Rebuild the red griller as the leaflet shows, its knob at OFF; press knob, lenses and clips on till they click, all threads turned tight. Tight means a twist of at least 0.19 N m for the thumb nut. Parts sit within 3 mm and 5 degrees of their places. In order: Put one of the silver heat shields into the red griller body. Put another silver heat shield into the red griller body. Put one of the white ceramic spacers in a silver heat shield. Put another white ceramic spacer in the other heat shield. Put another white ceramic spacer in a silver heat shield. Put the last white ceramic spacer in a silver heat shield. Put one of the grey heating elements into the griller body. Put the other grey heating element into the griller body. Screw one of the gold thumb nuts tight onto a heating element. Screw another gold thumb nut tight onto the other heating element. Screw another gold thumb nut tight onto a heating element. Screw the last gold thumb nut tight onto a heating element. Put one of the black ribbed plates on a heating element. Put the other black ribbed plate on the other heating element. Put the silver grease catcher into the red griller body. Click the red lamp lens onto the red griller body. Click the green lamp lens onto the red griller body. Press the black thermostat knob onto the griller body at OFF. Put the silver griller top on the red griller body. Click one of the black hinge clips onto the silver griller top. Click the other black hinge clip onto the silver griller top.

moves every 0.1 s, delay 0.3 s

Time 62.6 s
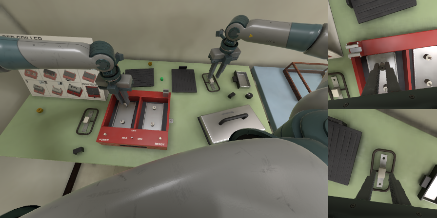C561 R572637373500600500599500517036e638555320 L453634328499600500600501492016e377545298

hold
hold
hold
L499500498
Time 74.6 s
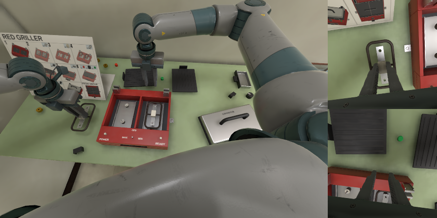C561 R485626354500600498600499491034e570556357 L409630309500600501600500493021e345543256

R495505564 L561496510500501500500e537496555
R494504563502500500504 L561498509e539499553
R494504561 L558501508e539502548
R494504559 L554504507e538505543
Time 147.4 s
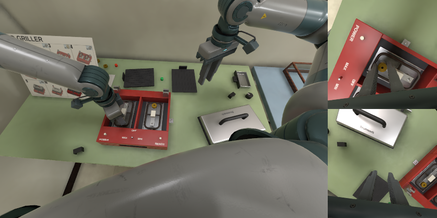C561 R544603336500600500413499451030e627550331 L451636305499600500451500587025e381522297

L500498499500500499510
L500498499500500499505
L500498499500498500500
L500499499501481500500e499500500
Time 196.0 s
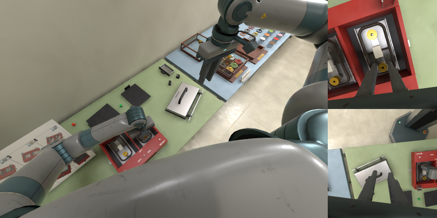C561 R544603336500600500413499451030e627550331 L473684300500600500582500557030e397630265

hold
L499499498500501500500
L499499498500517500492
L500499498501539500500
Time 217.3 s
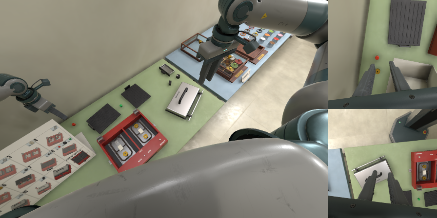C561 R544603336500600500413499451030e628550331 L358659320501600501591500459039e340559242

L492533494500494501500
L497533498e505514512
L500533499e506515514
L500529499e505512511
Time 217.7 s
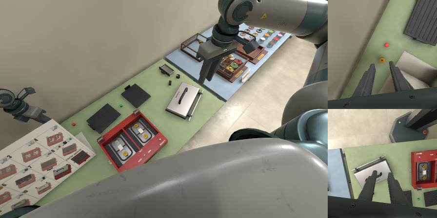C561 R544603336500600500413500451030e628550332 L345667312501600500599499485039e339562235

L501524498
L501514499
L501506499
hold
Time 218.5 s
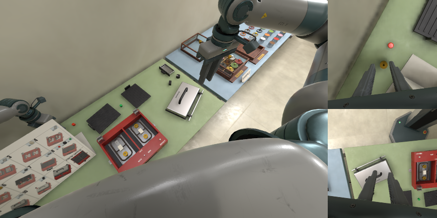C561 R544602336500600500413500451030e628550331 L344683312500600500599500487039e341569240

L501499500
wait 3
L502505495
L502511491500499500500
L502517491
L501519494
L502519497
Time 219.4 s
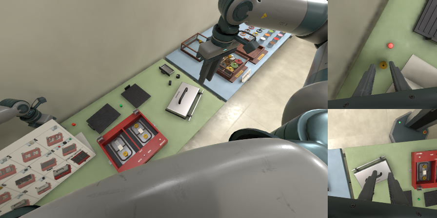C561 R544602336500600500413500451030e628550331 L345684311500600500599500487039e341569240

L501515498
hold
L500503499
hold
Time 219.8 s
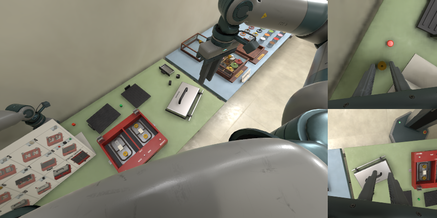C561 R544602336500600500413500451030e628550331 L345691309500600500599500488039e342573240

L501499499500500500476
hold
hold
hold
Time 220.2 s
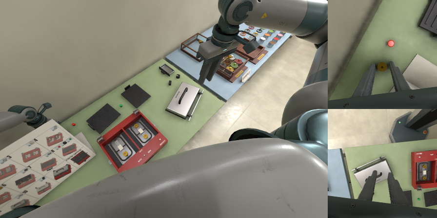C561 R544602336500600500413500451030e628550331 L345693309500600500599500488039e343574241

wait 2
L500486499
L500471499
L500451500e492475489
L502438499e491470486
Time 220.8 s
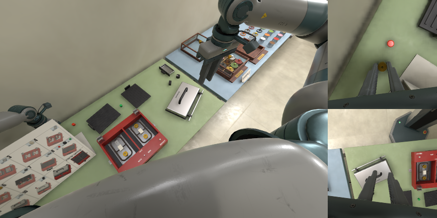C561 R544602336500600500413500451030e628550331 L345693309500600500599500488024e343574241

L507431501500497500500e492470488
L515434504499494500500e494473491
L531448511499487500500e499483506
L547464517499480499500e503491519
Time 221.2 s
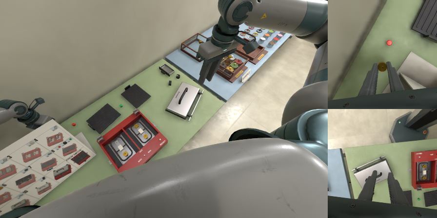C561 R544603336500600500413500451030e628550331 L345679309500600501599500488024e340567236

L560481522499474499500e507498531
L566492524500471500500e510503538
L570497521500469500500e513506542
L572498515500468499500
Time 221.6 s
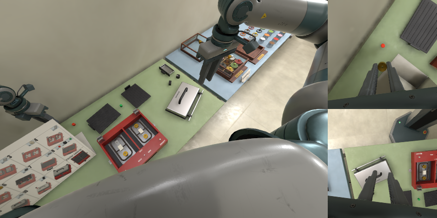C561 R544603336500600500413500451030e628550332 L354659313500600500600500502024e339559236

L573499505500466499500
L572499494500465499500
L570499482500465499500
L566499472500466499500e511513519
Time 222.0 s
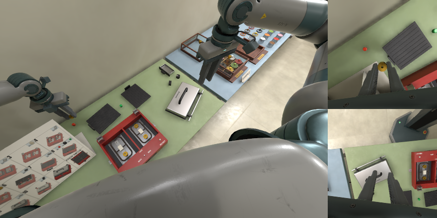C561 R544603336500600500413500451030e628550331 L379657321499600500592501539024e343561249

L562500463500467499500e510514515
L558501456500468500500e510518513
L553503454500470500500e511522512
L549507456500473499500e513526512
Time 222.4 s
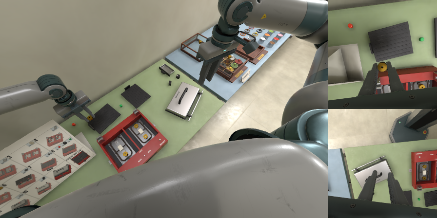C561 R544603336500600500413500451030e628550331 L404657316500600500567500574024e347566258

L540515464500477499500e513528510
L530524472499483499500
L518530482499489499500
L509533490
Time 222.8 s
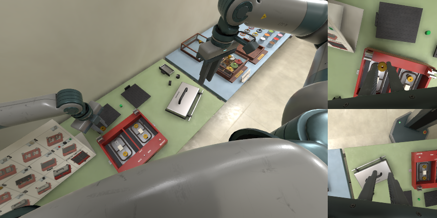C561 R544603336500600500413500451030e628550331 L424658301499600501534500594024e351573262

L503533495
L501532497501499500500
L500527498e505513498
L500520499
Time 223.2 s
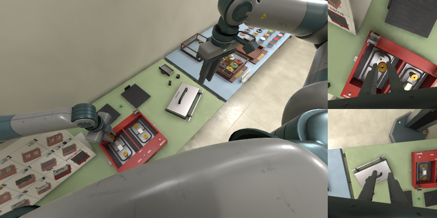C561 R544603336500600500413499451030e627550331 L432668293500600499518501598024e355583263

L500510499
L500504499
hold
hold
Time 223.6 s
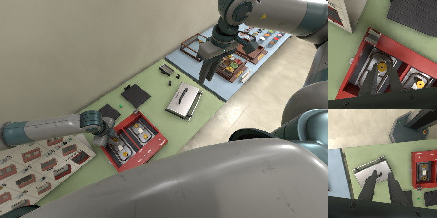C561 R544603336500600500413500451030e628551331 L433679293500600500518500598024e357589262

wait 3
L499500498
L499500497
L499502496
L500503496
L500504497
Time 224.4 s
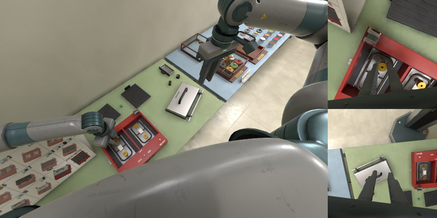C561 R544603336500600500413499451030e628551331 L433680293500600500518500598024e357590262

L500505498
L500505499
L500505499
L500504499
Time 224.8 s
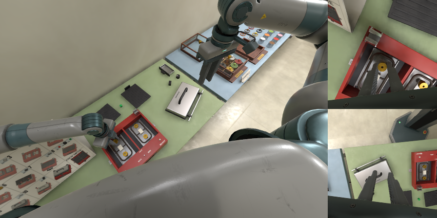C561 R544603336500600500413499451030e628551331 L432682292500600500518500598024e357590261

L500503499
hold
hold
L499502499500523500500
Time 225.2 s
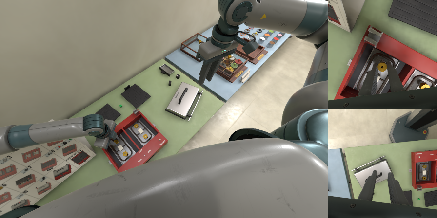C561 R544603336500600500413499451030e628551331 L432684292500600500518500598024e357592261

L500502499500546500500e501484516
L500501499500561500500
L500501499500564500500e503475523
L500501500500565500500
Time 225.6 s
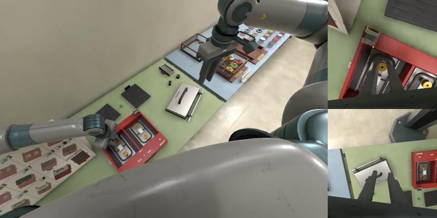C561 R544603336500600500413500451030e627551332 L432684292500600500533500595024e357591262

L500501500500566500500e506474524
L500501500500566500500
L500501500501566500500e510475525
L501501500501566500500
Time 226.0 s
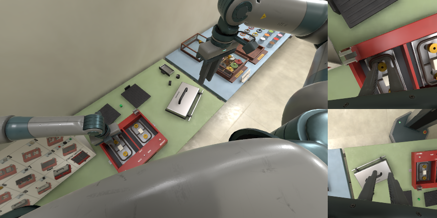C561 R544603336500600500413500451030e627551332 L432684292500600500590500543023e358583269

L501501500501566500500e515470530
L501501500501566500500
L501501500500566500500
L502500500500566500500e524471531
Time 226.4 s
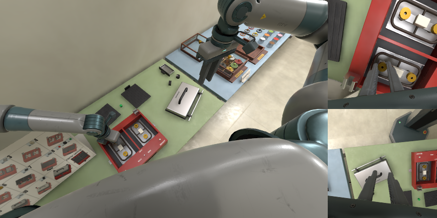C561 R544603336500600500413500451030e628551332 L432684292500600500593500462023e361573278

L502500499501566500500
L502500499501566500500
L502500499500566500500e520482520
L502500499500566500500e510491510
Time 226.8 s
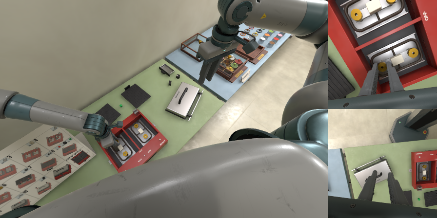C561 R544603336500600500413500451030e628550332 L432684292500600500535500406023e367562288

L502500499500565500500e504500503
L502500499500565499500e502501501
L502500498500566499500e502501501
L502500498500566499500e501499501
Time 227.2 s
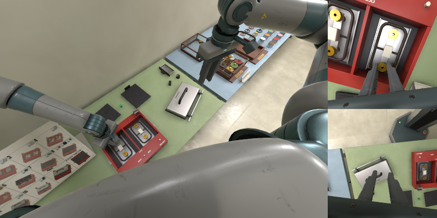C561 R544603336500600500413500451030e627550331 L432684292499600500455500411023e374555295

L502500498500566499500e502500501
L501500498500566499500e499500499
L501500498500566499500e500502499
L501500498500566500500e501500501
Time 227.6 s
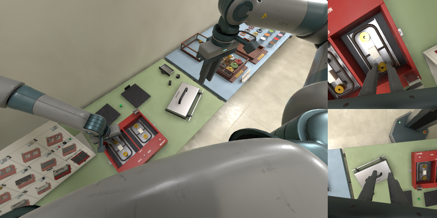C561 R544603336500600500413500451030e628550331 L432684292499600500404499472023e374555295

L501500498500562500500e501500501
L501500498500543500500e501500501
hold
hold
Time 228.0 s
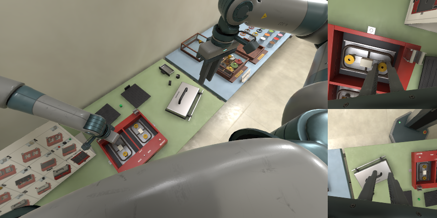C561 R544603336500600500413499451030e628550331 L432684292499600500414499551023e374555295

hold
hold
L501500498500500500510
L500500498500500500507
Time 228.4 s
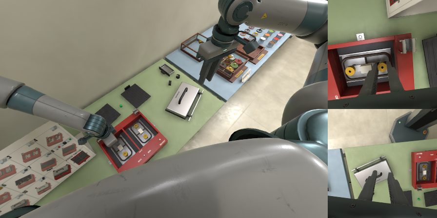C561 R544603336500600500413499451030e628550331 L432684292500600500431499573023e374555295

hold
hold
hold
Le496504496
L500499500500488500500e481519481
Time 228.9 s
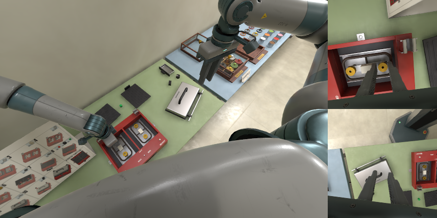C561 R544603336500600500413499451030e627550331 L432684292500600500432499573030e374555295

L500500499500466499500e462545455
L499500498500447499500e457561440
L498500497500438499500
L499500498500436500500
L500500499501435500500
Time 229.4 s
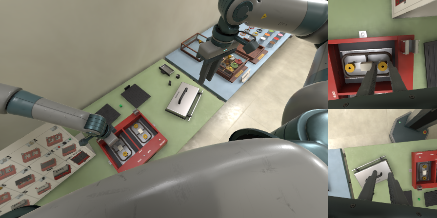C561 R544603336499600500413499451030e627550331 L432684292499600500421499561030e368562289

L501500500501435501500
L500499500500436500500
L499499500500436500500
L499500499501436500500
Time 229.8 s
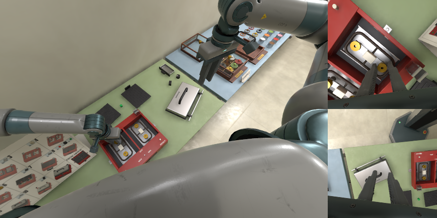C561 R544603336500600500413500451030e628551331 L432684292500600500401500487030e359578274

L499500498501436500500
L500500498500436500500
L500499499500436500500
L500500499500436500500
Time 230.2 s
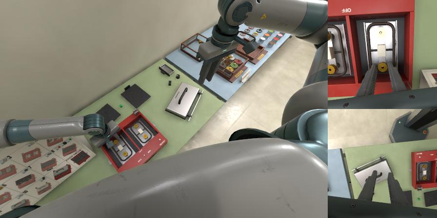C561 R544603336499600500413499451030e628551331 L432684292500600500442500419030e357587265

L500500499500436500500
L500500499500436500500e504520485
L500500499500436500500
L500499499500436500500
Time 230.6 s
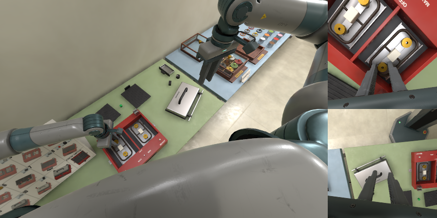C561 R544603336500600500413499451030e628551331 L432684292500600500519500402030e357596257

L500499499500436500500
L500500499500436500500
L500500499500437501500e508519486
L500500499500439501500e506513491
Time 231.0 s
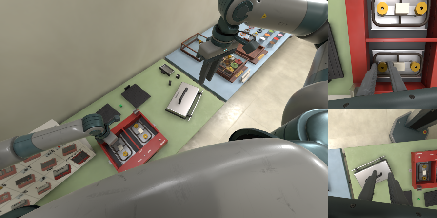C561 R544603336500600500413499451030e628550331 L432684292500600500584500446030e359603251

L500499499501440500500
L500500499501439500500
L500500498500446500500
L499500499500465500500
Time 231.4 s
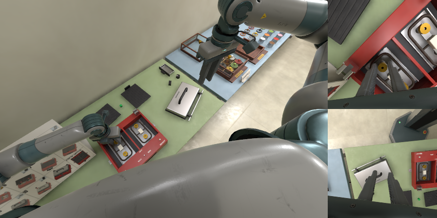C561 R544603336500600500413499451030e628551332 L432684292500600500597500522030e362611246

L499499499
hold
L501499499500500500485
hold
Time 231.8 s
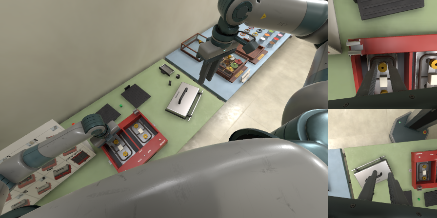C561 R544603336500600500413499451030e627551331 L432684292500600500563500577030e365617240

hold
hold
L500500498500509500500e497494505
L500500498500530500500
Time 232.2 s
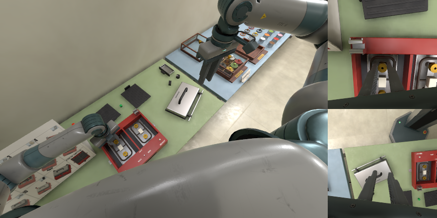C561 R544603336500600500413499451030e628551331 L432684292500600500561500579024e365617240

L500500499500550500500
L500499499500561500500
L500499499500564500500e490478519
L500499499500565500500
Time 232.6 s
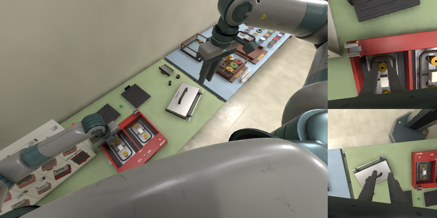C561 R544603336500600500413500451030e627551332 L432684292500600500577500564023e364615242

L499499499500565500500
L499499499500565500500
L499499499500565500500e494477519
L499499499500565500500
